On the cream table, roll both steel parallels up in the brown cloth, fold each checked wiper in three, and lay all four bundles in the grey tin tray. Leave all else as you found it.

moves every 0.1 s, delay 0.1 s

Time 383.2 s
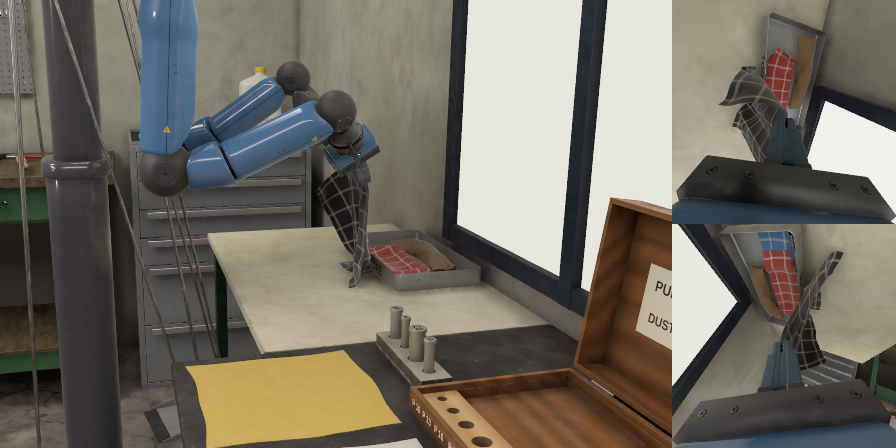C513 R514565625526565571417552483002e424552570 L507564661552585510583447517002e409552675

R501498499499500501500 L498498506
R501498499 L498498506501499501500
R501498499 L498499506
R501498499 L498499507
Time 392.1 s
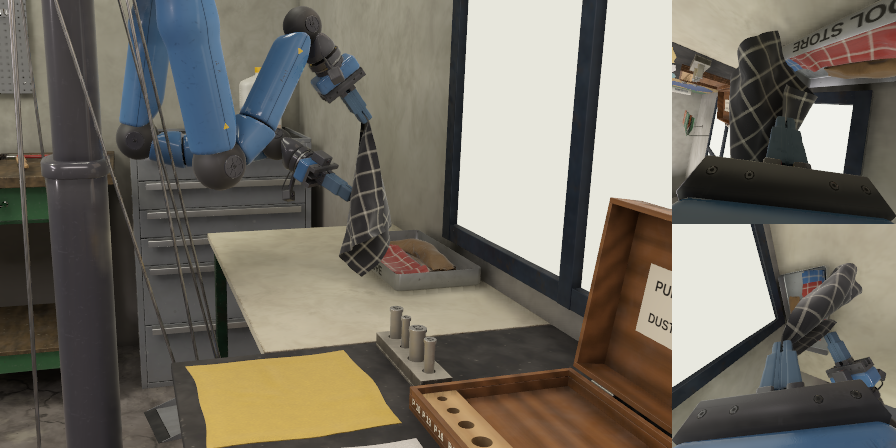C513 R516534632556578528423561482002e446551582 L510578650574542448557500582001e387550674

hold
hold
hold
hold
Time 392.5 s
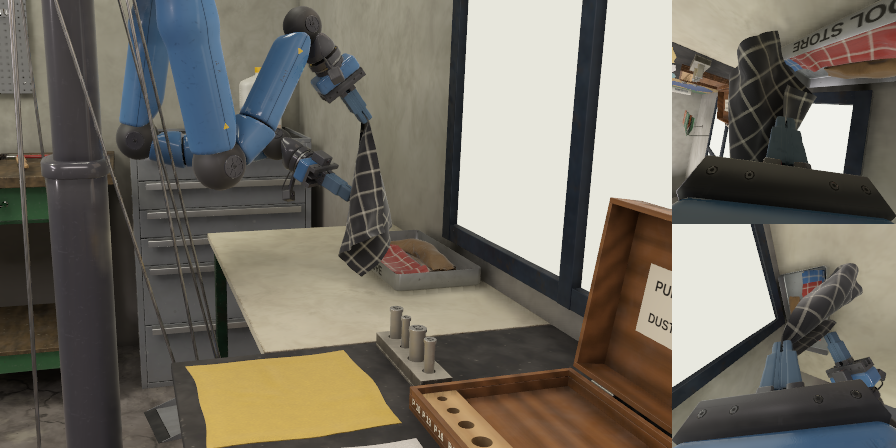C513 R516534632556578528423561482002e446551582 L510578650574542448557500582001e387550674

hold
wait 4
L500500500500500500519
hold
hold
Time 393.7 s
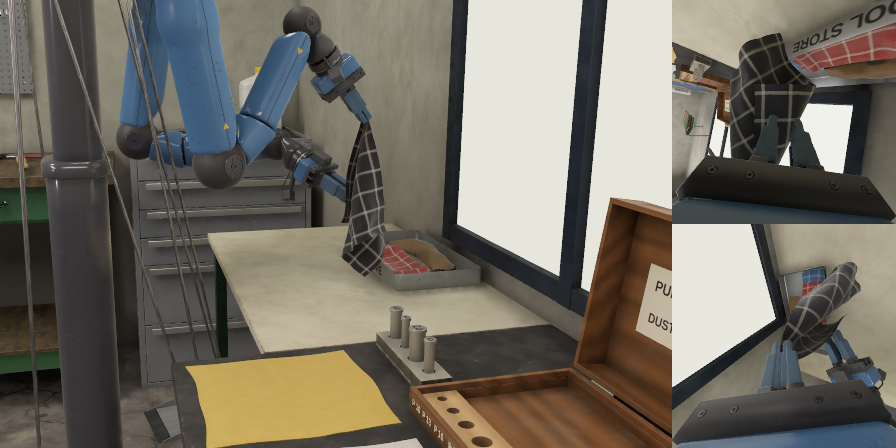C513 R516534632556578528423561482002e446551582 L510578651574543448557500582020e387550674

hold
hold
hold
L500500500500500500510
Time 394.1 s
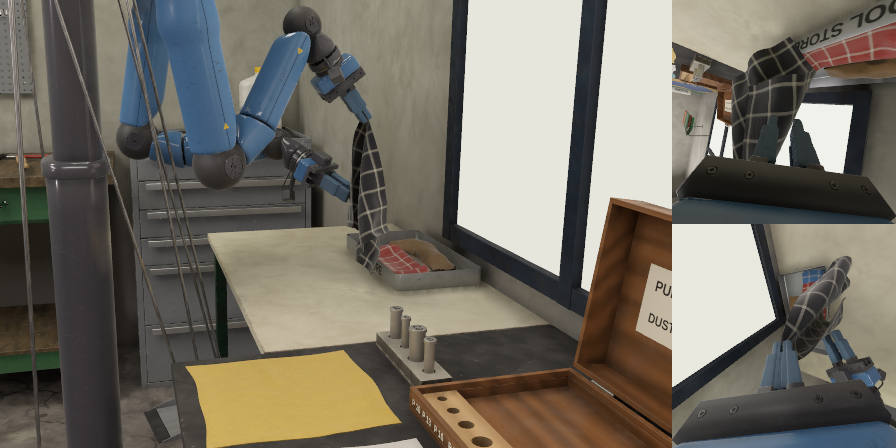C513 R516534632556578528423561482002e446551582 L510578650574543448557500582020e387550674

L499500501
L498500501
L497501502
L496502503
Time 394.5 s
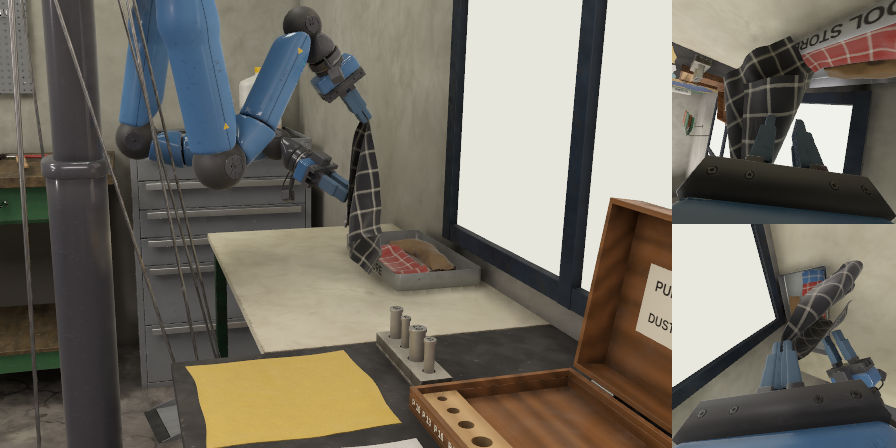C513 R516534632556578528423561482002e446551582 L509579651574542448557500582030e386550674

L495502502
L496501502
hold
hold
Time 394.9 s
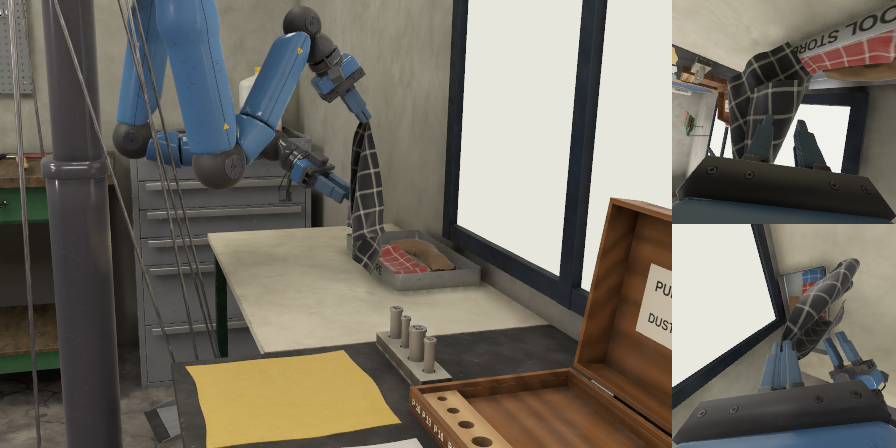C513 R515534632556578528423561482002e446551582 L508579652574542448557500582030e385550673

R500499500
hold
hold
hold
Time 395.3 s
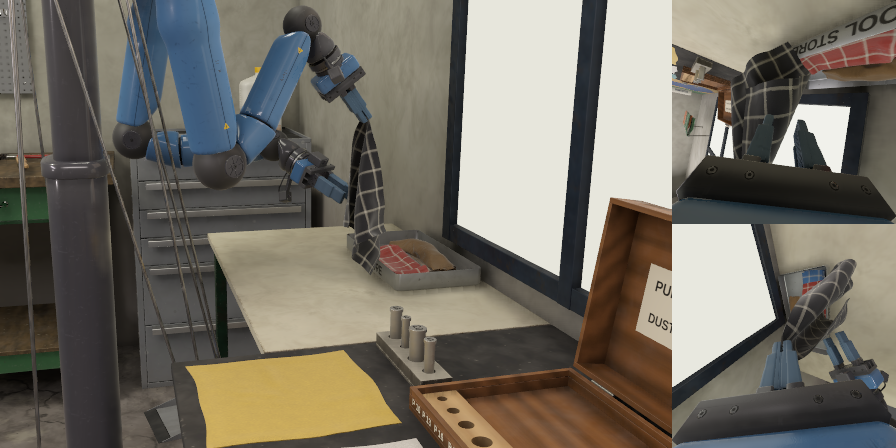C513 R516534632556578528423561482002e446551583 L508579652574543448557500582030e385550673

hold
hold
hold
hold
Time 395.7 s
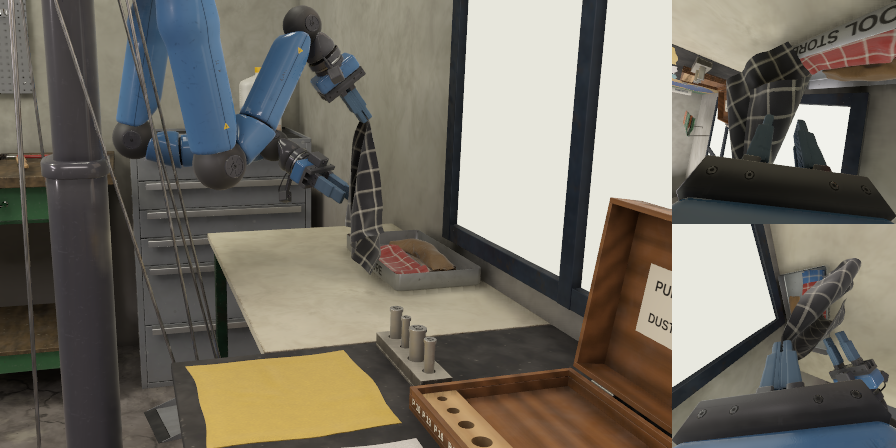C513 R515534632556578528423561482002e446551583 L508579652574543448557500582030e385550673

hold
hold
hold
hold
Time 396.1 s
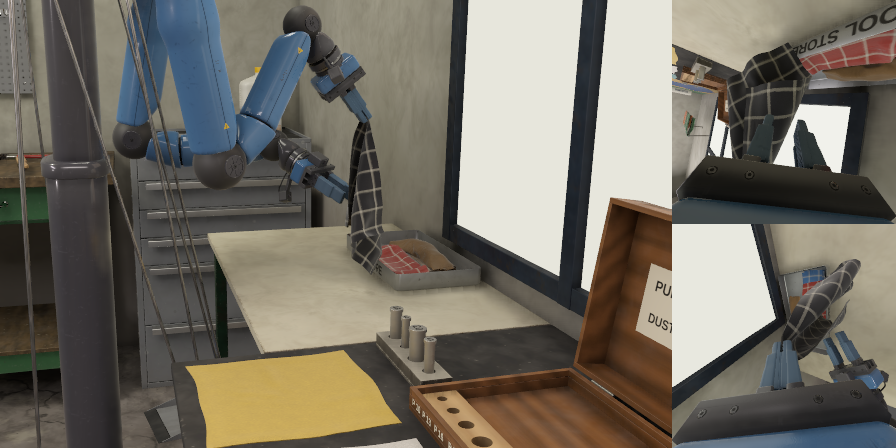C513 R516534632556578528423561482002e446551583 L508579652574543448557500582030e385550673

hold
hold
hold
hold
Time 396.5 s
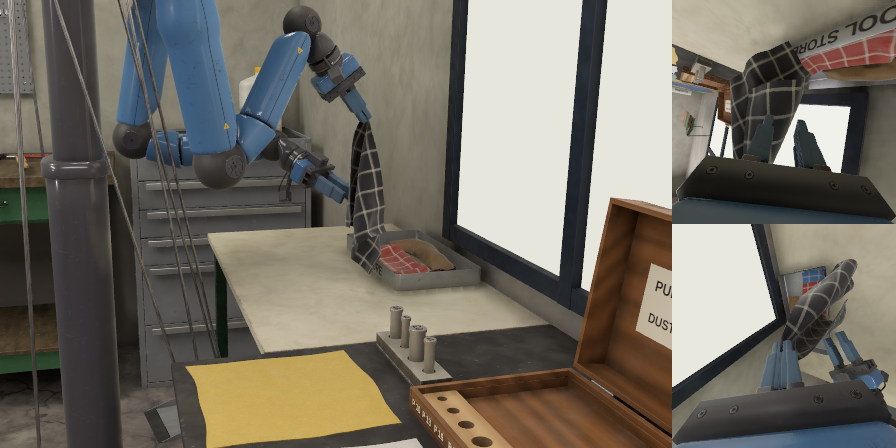C513 R516534632556578528423561482002e446551583 L508579652574543448557500582030e385550673

R499500501502503501500 L495500503500499500500
R499499503504506502500 L490501507500498500500
R498499505505508503500 L486501511500496499500
R497499506507510504500 L484501513500496499500
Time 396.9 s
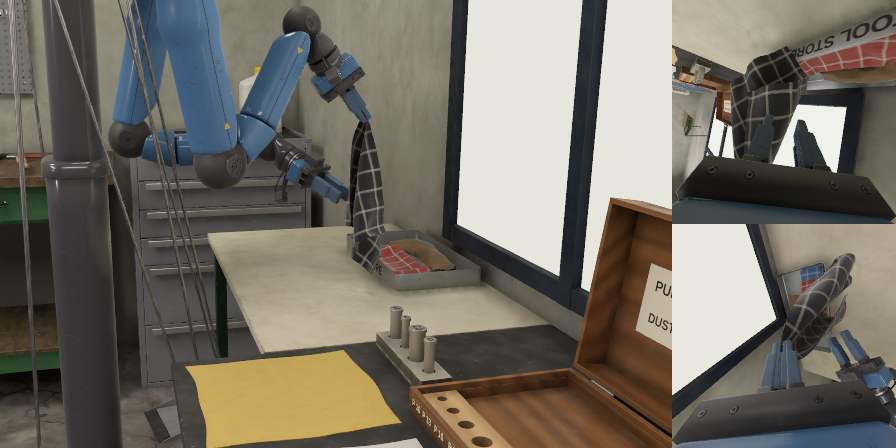C513 R515534633556578528421560489002e446551583 L505580654575542450555500583030e382549672

R497499507508512504500 L483501513500496499500
R498499507508512505500 L483501513500495499500
R498499507509512505500 L484501512500495500500
R497499507509512504500 L486502511499496500500
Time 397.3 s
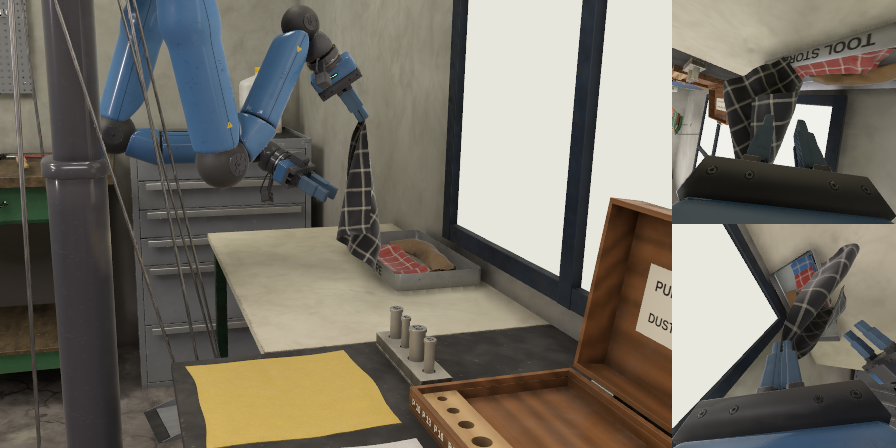C513 R514534636556578527417556508002e447550585 L498580660579541454550500587030e375546668

R497499507508512504500 L488502509499497499500
R498498507508511505500 L490501507500497499500
R498498508509512505500 L491502506500496499500
R497499508509513505500 L492502506500496499500
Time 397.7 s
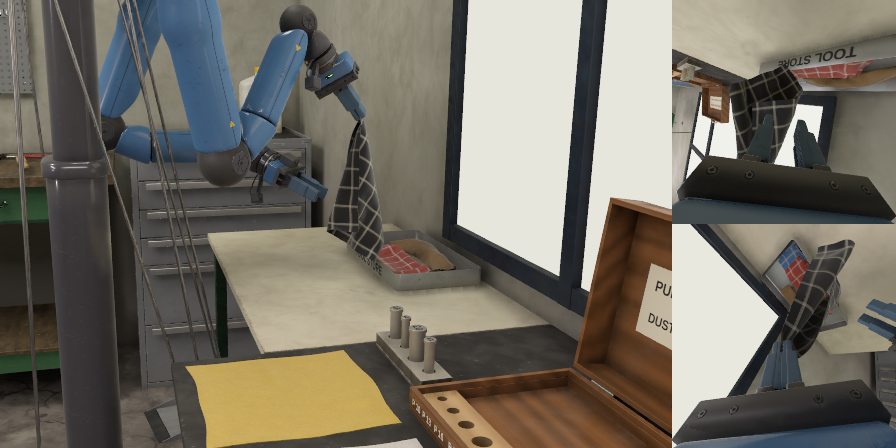C513 R513533640556578528418547533002e448550587 L492581664582540459545500589030e370544664

R497499508509513505500 L492502506500497499500
R497499508509513505500 L493502506500497499500
R497499508510513505500 L493503505500497500500
R497498508510513505500 L493502504499497500500
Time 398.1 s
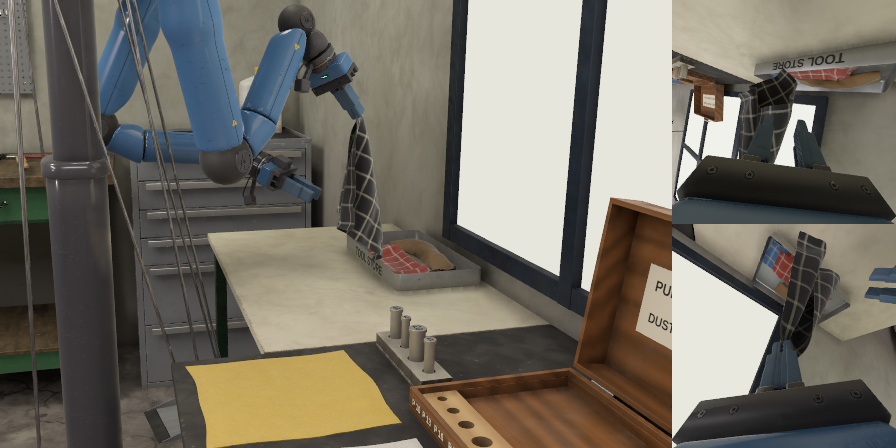C513 R512533643556578527424534556002e448549589 L489582667584539463540500592030e367542661

R497498507509512505500 L494502504499497499500
R497499506508512505500 L494502504500497499500
R497499506507511504500 L495502503
R497499506506509503500 L496501503500498500500
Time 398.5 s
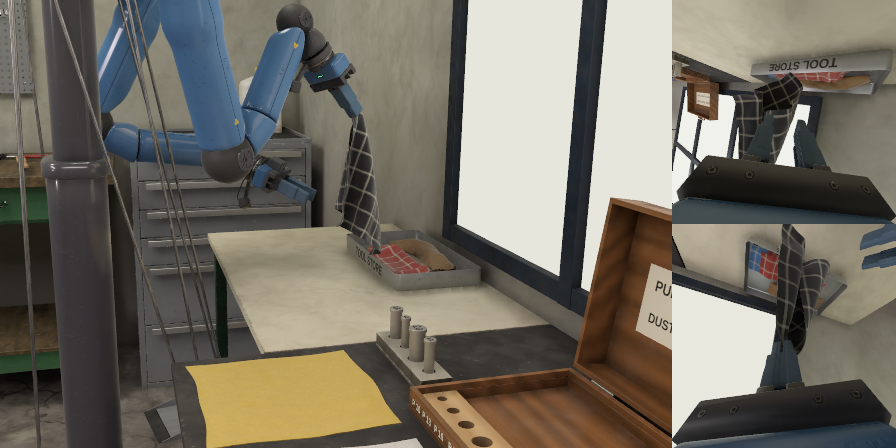C513 R511532647556579527435520573002e449549591 L486583669586538467536500593030e365541658

R498499505505507503500 L496501503500498500500
R499499503504506502500 L497501502
R499500501503503501500 L499501501500499499500
hold
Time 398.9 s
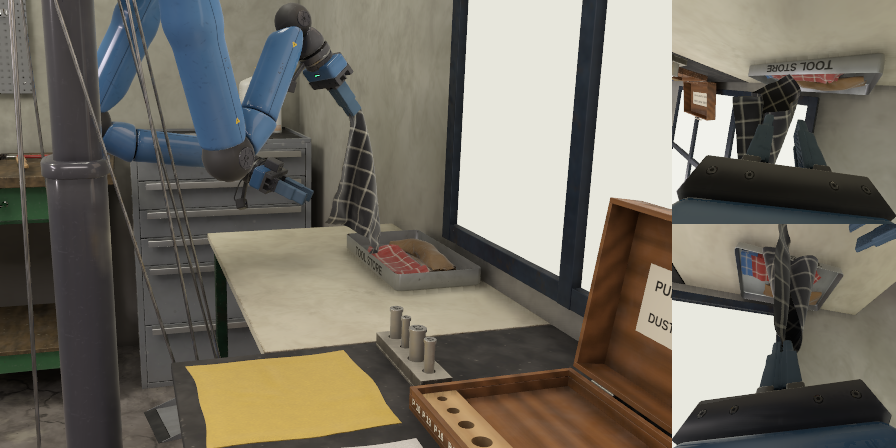C513 R510532649556578527442513581002e449549592 L485584670587538469534500594030e364540656

L499500500500500500500
hold
hold
hold
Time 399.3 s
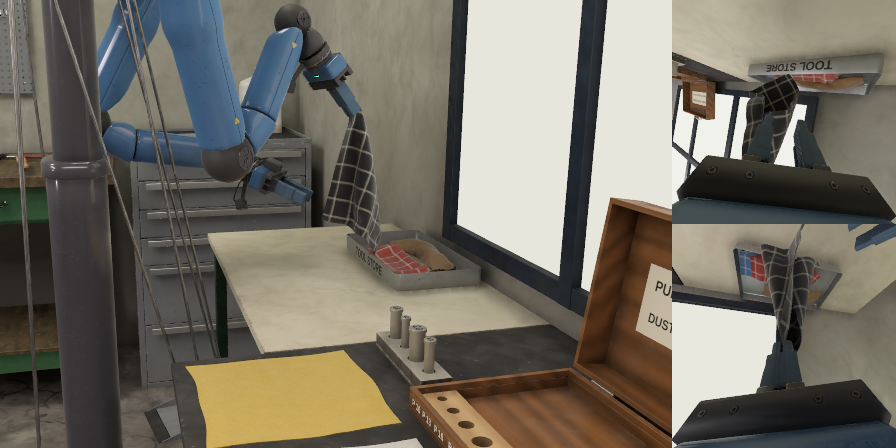C513 R510532648556578528442512581002e448549592 L485584670587537469534500594030e364540656

hold
hold
hold
hold
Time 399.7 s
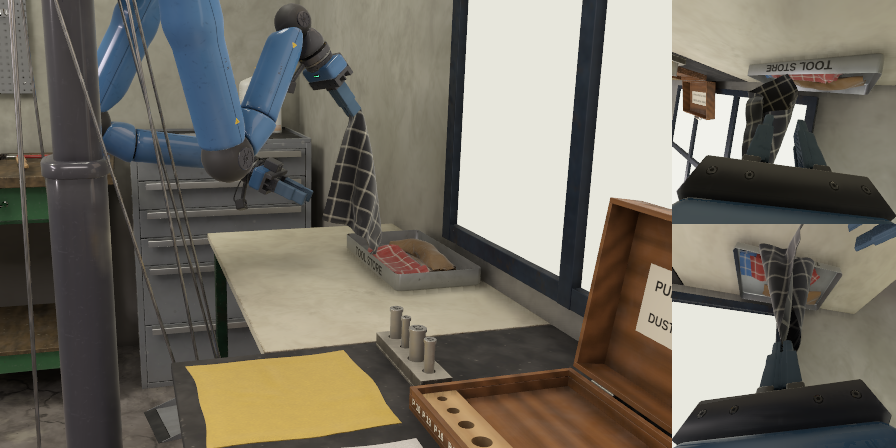C513 R510532649556578528442512581002e448549592 L485584670587537469534500594030e364540656

hold
hold
hold
hold
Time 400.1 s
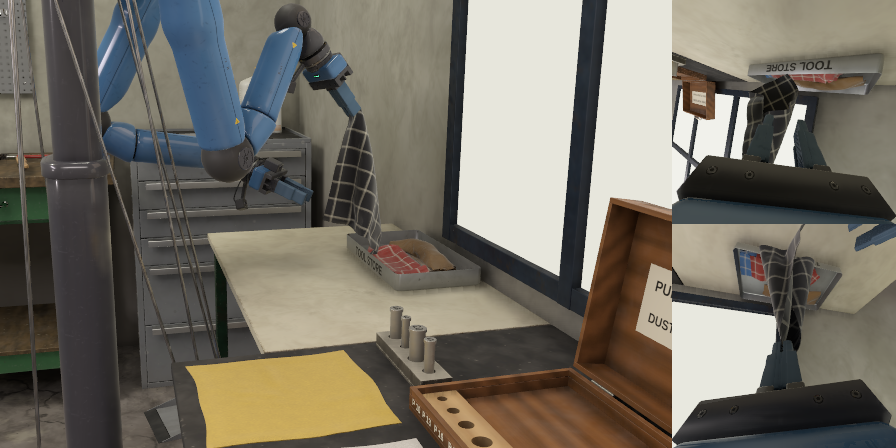C513 R510532649556578528442512581002e448549592 L485584670587537469534500594030e364540656

hold
hold
hold
hold
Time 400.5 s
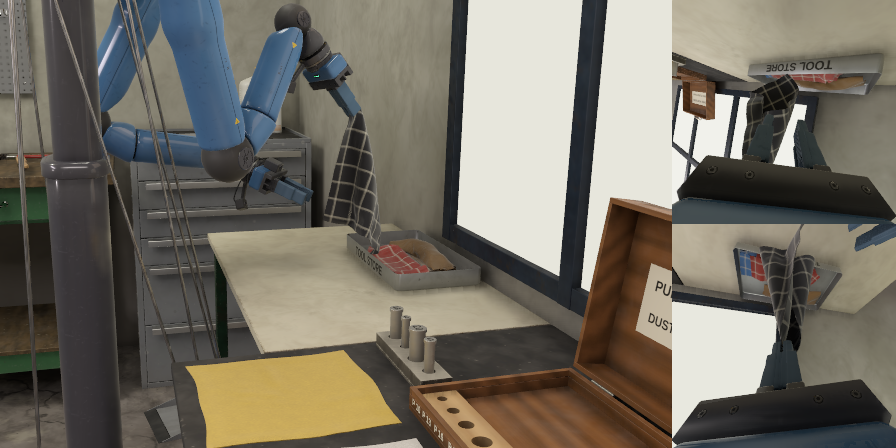C513 R510532649556578528442512581002e448549592 L485584670587537469534500594030e364540656

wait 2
L501500495500500502500
L501500490501500503500
L501499487501500504500
L501499485501500504500
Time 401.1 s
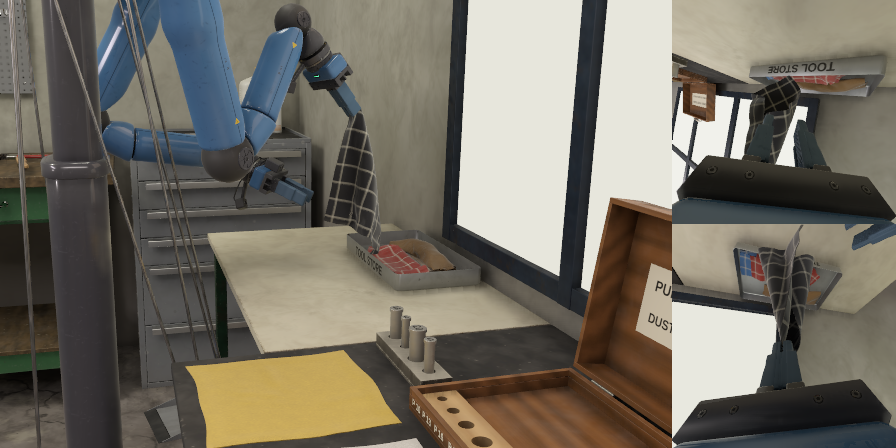C513 R510532648556578528442512581002e448549592 L485584668586540469534500594030e362539659

L502499483501500504500
L503500483501500505500
L504501483501498504500
L506500483501497503500
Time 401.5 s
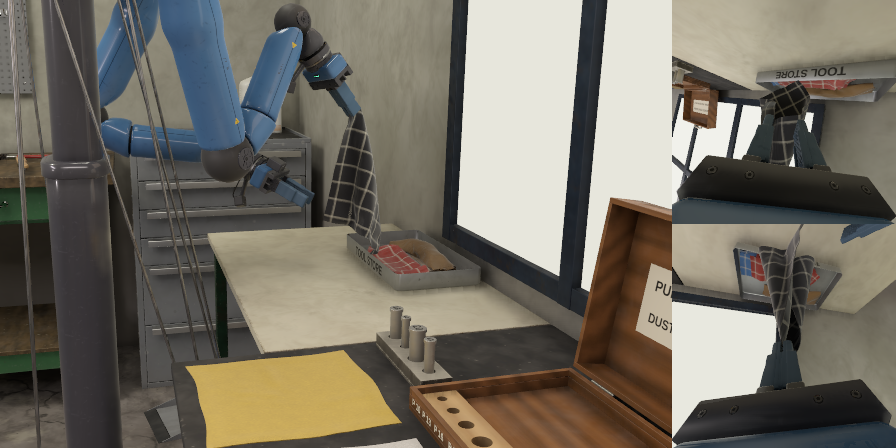C513 R510532649556578528442512581002e448549592 L485584662584545470534500594030e359539671

L508500483501496502500
L509501483501496502497
L508501485500497501500
L509502489
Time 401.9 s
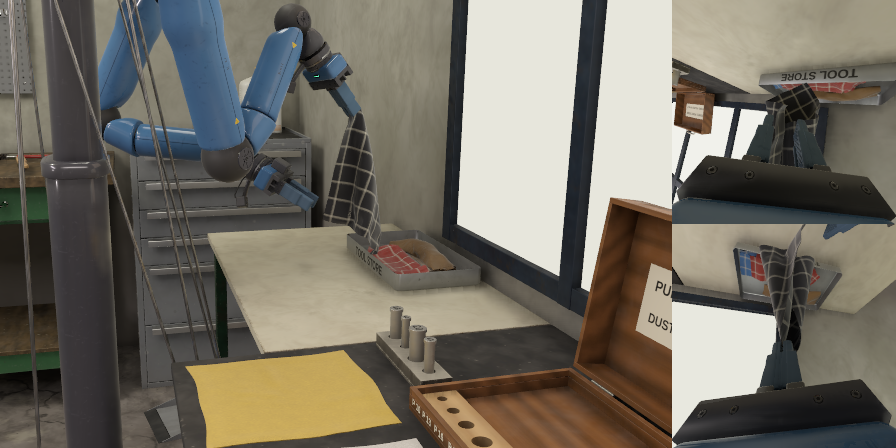C513 R510532649556578528442512581002e448549592 L489584653583550475529500596030e363541685

L511505492
L513507495
L514509497
L515509498
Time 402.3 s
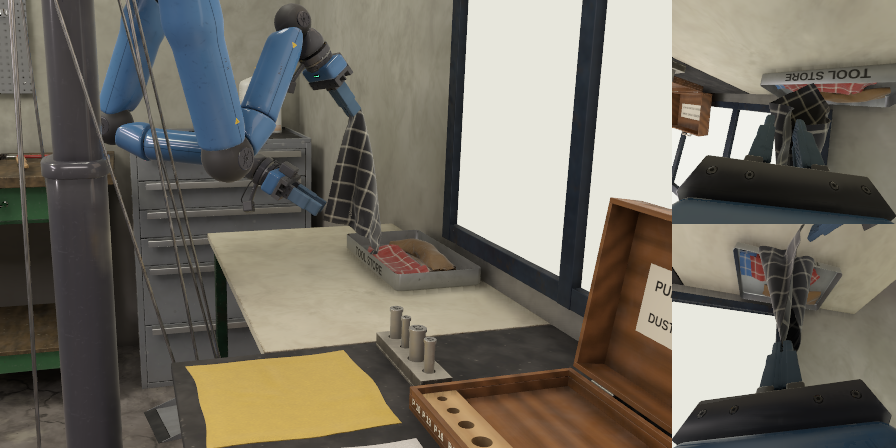C513 R510532648556578528442512581002e448549592 L493586649583550476528500596027e369544687

L513508499
L510506499
L505503499
L501501500
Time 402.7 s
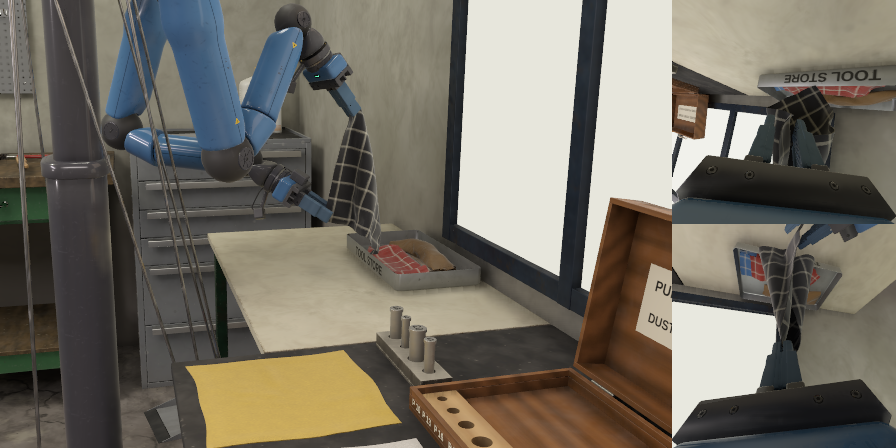C513 R510532649556578528442512581002e448549592 L499590648583550476528500596027e375546685

hold
hold
L500500500500500500473
hold
hold
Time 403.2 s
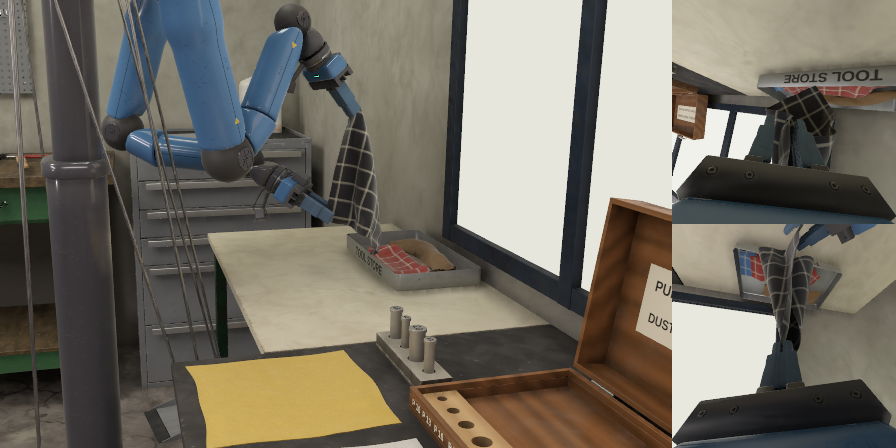C513 R510532649556578528442512581002e448549592 L500590648583550476528500596027e375546685

hold
hold
hold
hold
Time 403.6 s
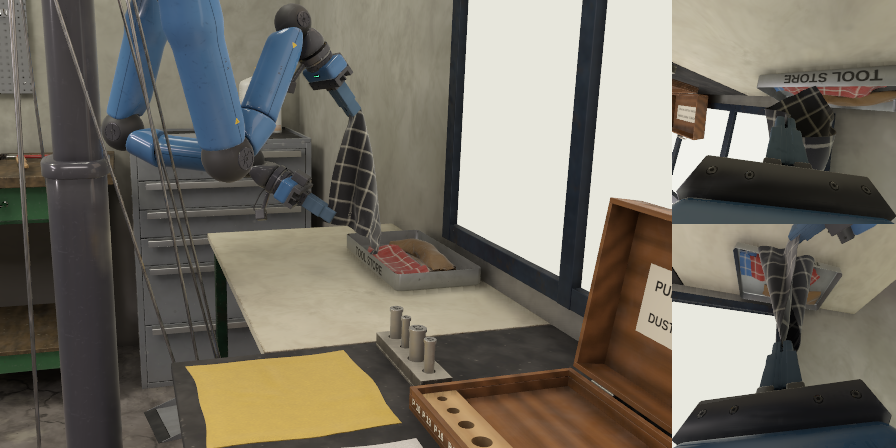C513 R510532649556578528442512581002e448549592 L500590648583550476528500596002e375546685

hold
hold
hold
hold
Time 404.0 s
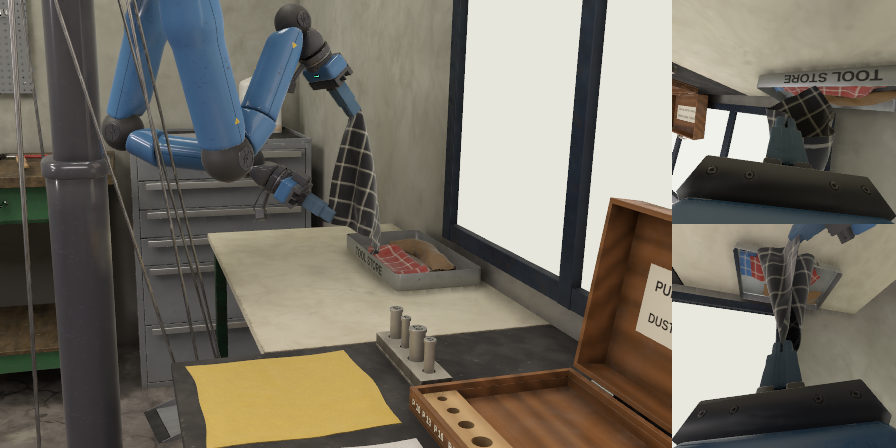C513 R510532649556578528442512581002e448549592 L500590648583550476528500596002e375546685

hold
hold
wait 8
R501500500502503502500 L499498504502500501500
R501500499505505503500 L497497509505502503500
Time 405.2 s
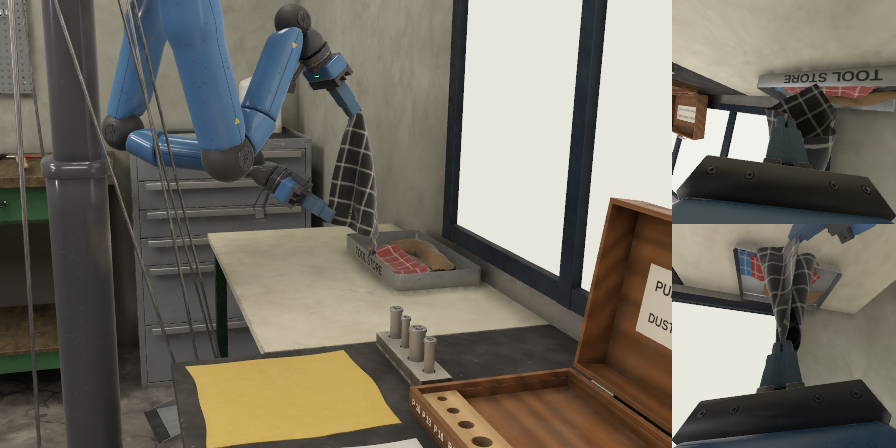C513 R510532649556578528442512581002e448549592 L500590648583550476528500596002e375546685

R502501498507507504500 L496496513507503504500
R502501497508508505500 L495495515508503503500
R502501497509509505500 L495495517509504504500
R502501497510509505500 L495495519510504505500
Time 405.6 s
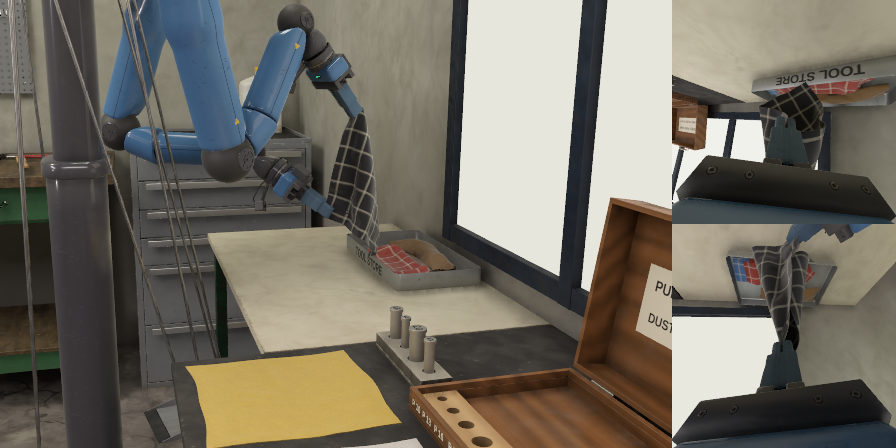C513 R511533648554579530450501587002e449549591 L498588653580556478531492595002e373546682

R503502497511510506500 L495493519510504505500
R503502496511511507500 L495493519510504505500
R503501496510510507500 L495493518511504505500
R503502496510510506500 L496493516511504504500
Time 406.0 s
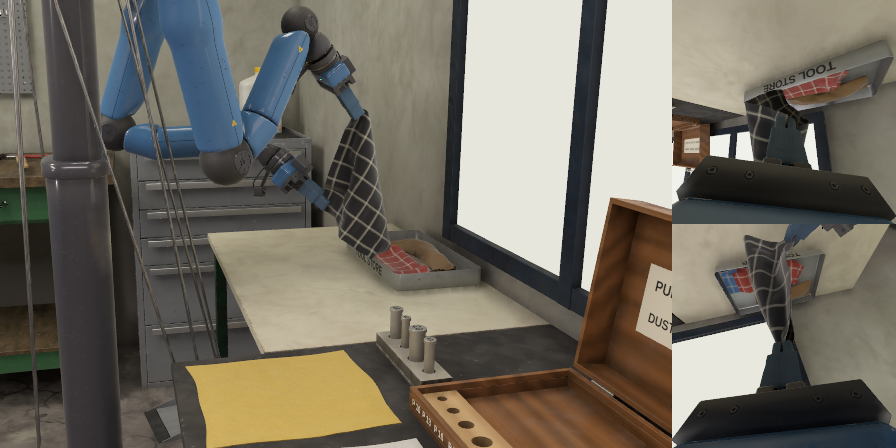C513 R512533646552578535465482592002e448550588 L496586662575564482539480590002e373546678

R503503496510510507500 L498493514510504504500
R502503496510509508500 L498493513509504505500
R503503495509508508500 L499492513509504505500
R503504494509508509500 L500491513510504504500
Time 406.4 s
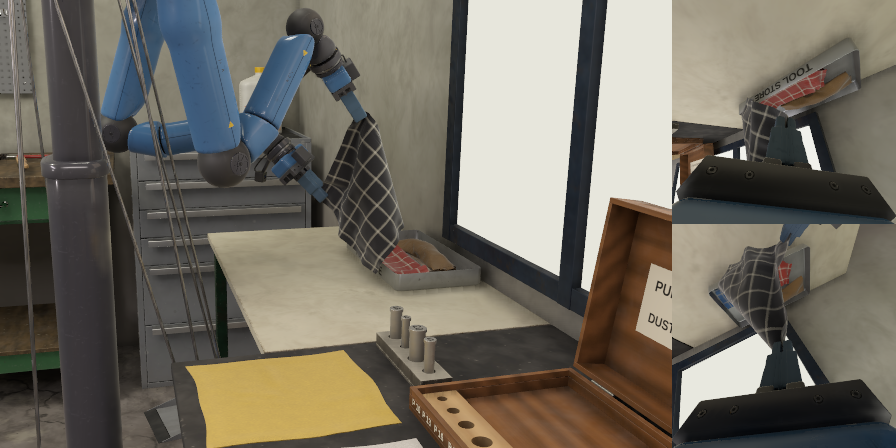C513 R513535645549577540481465592002e448550585 L495583668569571488546469583002e375547676

R503505493509509509500 L500492513510504504500
R503506493509509509500 L501491512509504505500
R503506493509508509500 L502490511509504505500
R504506492509508509500 L502490511510504504500
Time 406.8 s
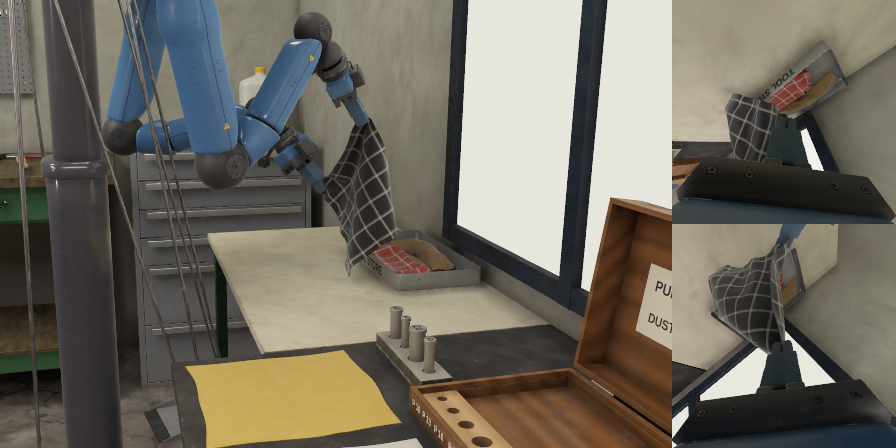C513 R515537642545577545499450587002e447551582 L495579674564577495553461575002e379548675

R504506492510509510500 L503490511510504504500
R503507493510509510500 L503490509509504505500
R503507493509509509500 L504489507509504505500
R504506493508508509500 L504489506509504504500
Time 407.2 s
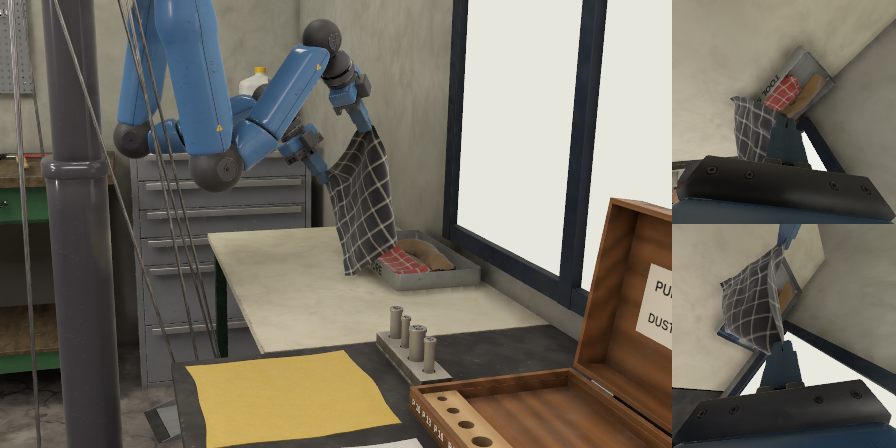C513 R516540638540576551518439577002e445551578 L497574679559581503561454565002e386550675

R504506493508508510500 L504489504509504504500
R504506493508509510500 L505488502509504504500
R503507492508509511500 L506487502509504504500
R503508491508509512500 L507487501510504505500
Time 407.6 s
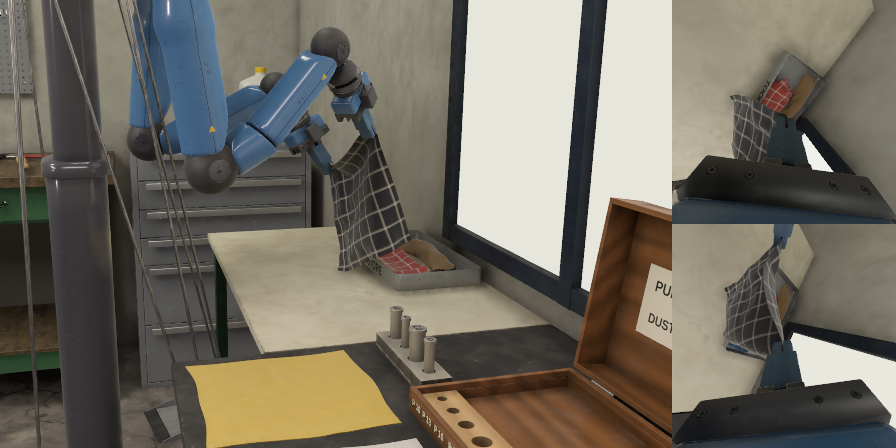C513 R518542635536575555535434567002e443552576 L498570681555583510566450556002e393551676

R504508491507510512500 L507486501510504505500
R505509492507510512500 L507485500509504504500
R504509492508509512500 L508485500509504504500
R503508492508509511500 L508486500509504504500
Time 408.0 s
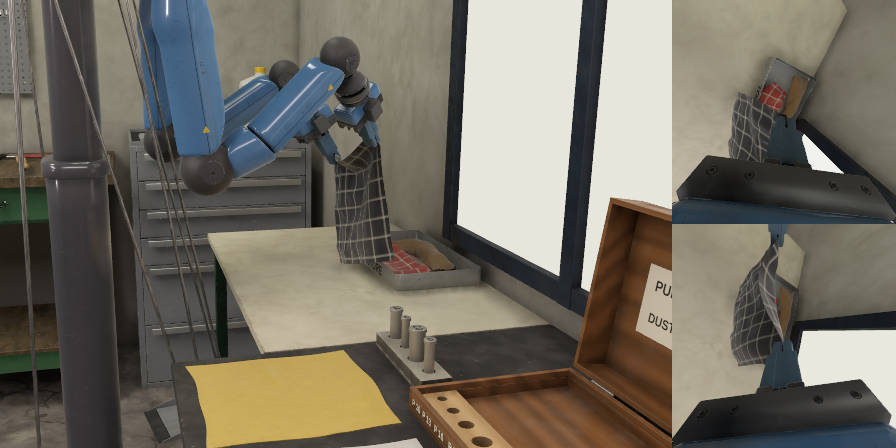C513 R519546632532574560555435552002e441552574 L501564681550584519573447543002e403552676

R504507493507509511500 L507487500508504504500
R504506493506508510500 L506487500508504504500
R503506493505507509500 L506488499507503503500
R502506495505506508500 L506490499506502503500
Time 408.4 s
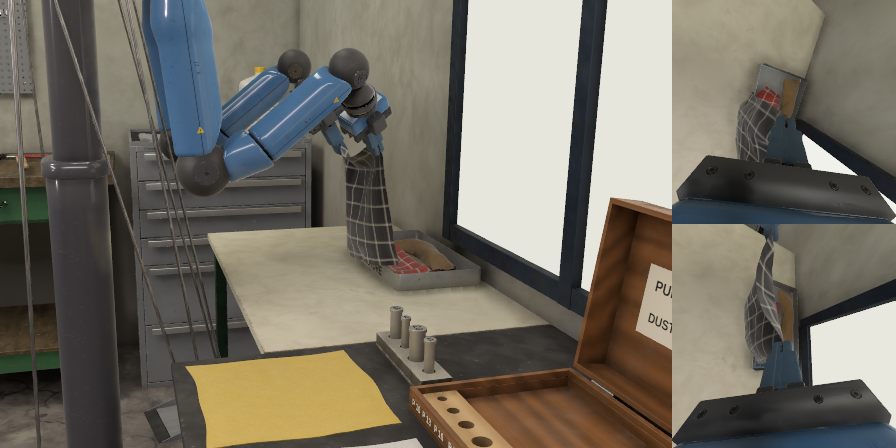C513 R521550628527571565573441533002e440552573 L505557681547584528579446530002e412552675

R502505496504505506500 L504492500505502503500
R502503496503504505500 L503493501504502502500
R501501498502503503500
R500500500 L500499500
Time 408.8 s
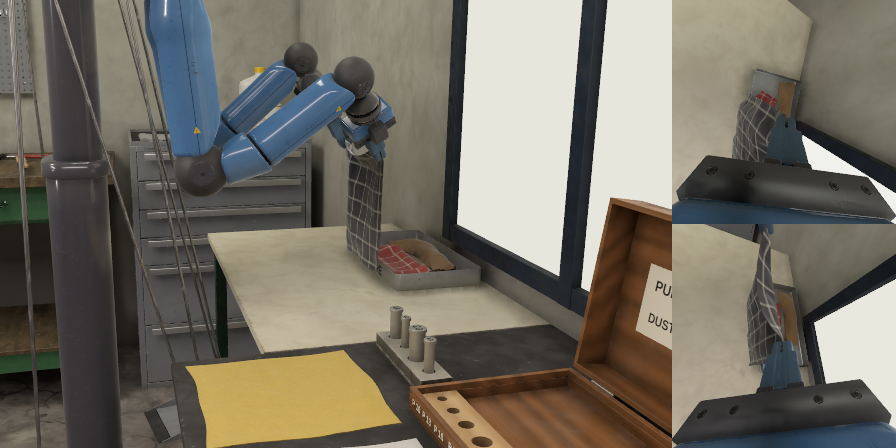C513 R522552626526569568581446524002e439552573 L507553681544583533581447524002e418551673

hold
hold
hold
hold
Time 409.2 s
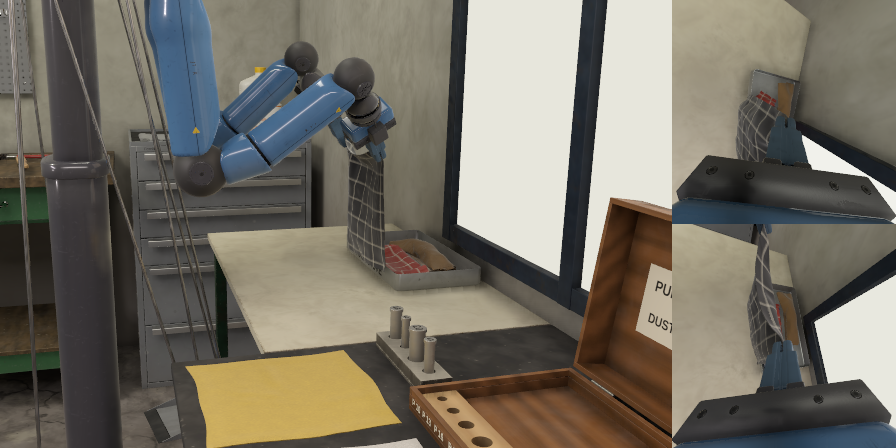C513 R522552626526569568582447522002e439552573 L507553681545583534582447523002e418551673

hold
hold
hold
hold
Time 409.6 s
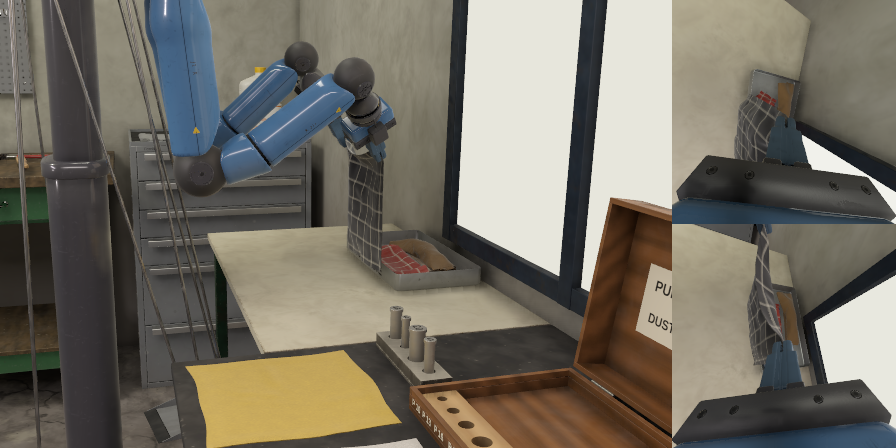C513 R522552626526569568582447522002e439552573 L507553681545583534582447523002e418551673

R499505499500500501500 L499506500500500501500
R498512498499500502500 L498512501500501502500
R498516498499500503500 L497515501499501503500
R497517498499500503500 L496516501499500503500
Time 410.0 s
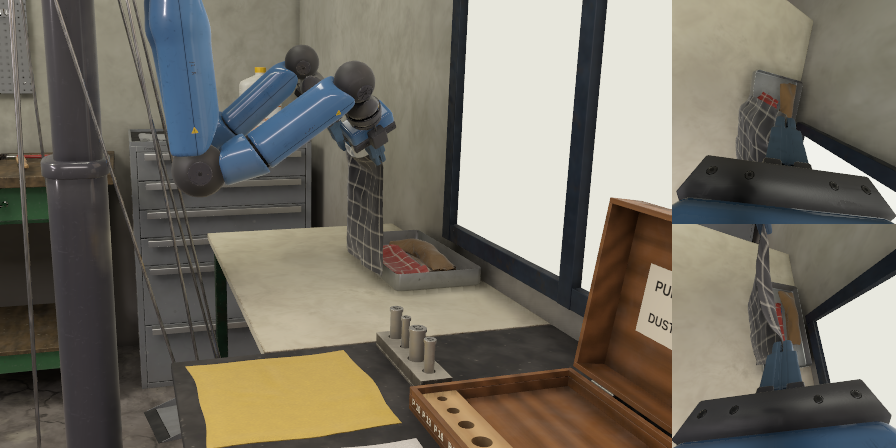C513 R522555625525569568583449523002e438552572 L507556681543584534583448522002e416552674

R494516497499500503500 L493516500499500503500
R490514496499500503500 L490515498499501503500
R485513495499500502500 L485513495499500503500
R481513494499500502500 L481513493499500503500
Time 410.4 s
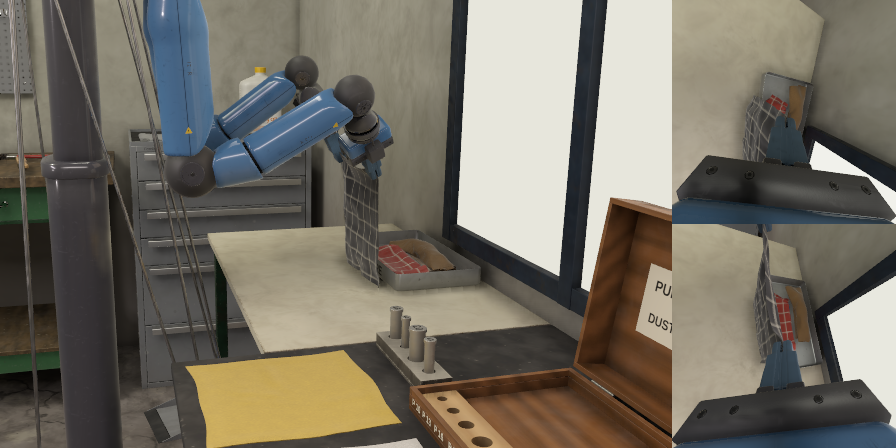C513 R519562624521571567585453523002e434552572 L504563681539586532585453523002e412552674

R480513494499500503500 L480513494499500503500
R481513494499500503500 L481513494499500503500
R482514494499500503500 L482514494499500503500
R483515495499500504500 L483515495499500503500
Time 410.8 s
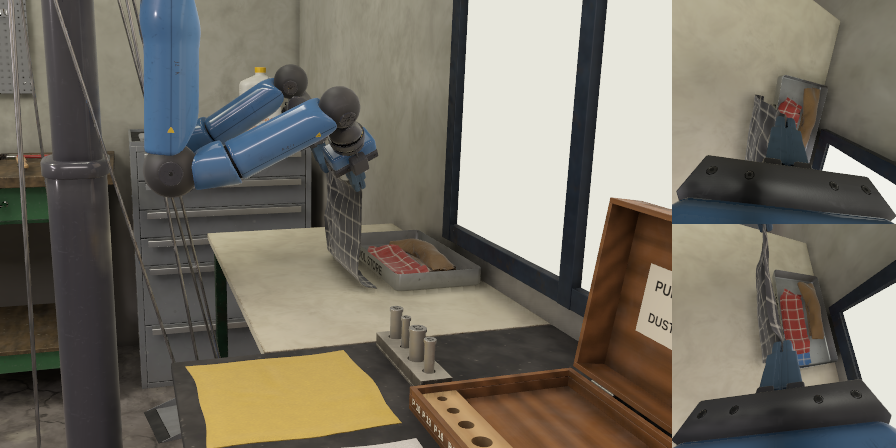C513 R511568622519573566587456524002e425552570 L495569678535588531587457524002e405552676

R484515495499500504500 L484515495499500503500
R484515495499500503500 L484515495499500503500
R484514495499500503500 L484514495499501504500
R485513495499500503500 L485514495499500504500
